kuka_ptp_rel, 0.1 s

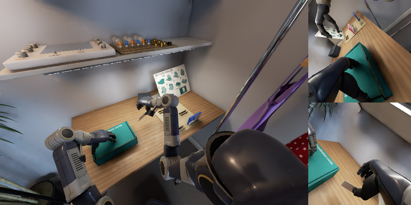R joints 0 29 23 104 27 -88 -37, 555 -229 182, 31 13 -94, 87 37 34, 39, tips 14 19 124, 21 73 125, 4 73 125, -13 73 121, -28 75 109. L joints -35 36 36 89 12 -104 -78, 498 46 89, 14 8 -99, -16 99 5, 96, tips 15 12 123, 21 -106 124, 4 -107 125, -13 -107 122, -28 -104 103. Torso joints 580. Base. Camera 105 -45 651, 66 -40 -64, -52 -86 0

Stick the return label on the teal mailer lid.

R: GRIP(39.2)
L: GRIP(95.7)
